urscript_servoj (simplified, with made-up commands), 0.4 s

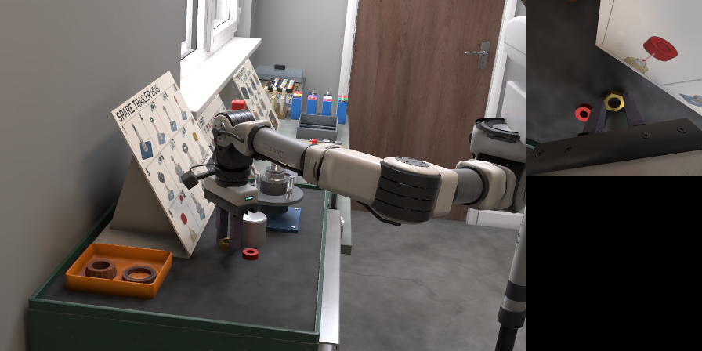R joints -59 99 88 100 80 91 -87, 746 72 15, 0 0 -100, 71 -70 0, 30. Torso joints 647. Base. Camera 582 1265 567, 8 -94 -33, -99 -11 7
servoj([-1.0271, 1.7342, 1.5273, 1.7495, 1.4009, 1.5824, -1.5173])
rq_move(185)
set_torso([0.647])
set_base([0.000, 0.000, 0.0000])

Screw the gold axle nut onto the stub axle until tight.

servoj([-1.0263, 1.7628, 1.5006, 1.7392, 1.3689, 1.6046, -1.5439])
rq_move(254)
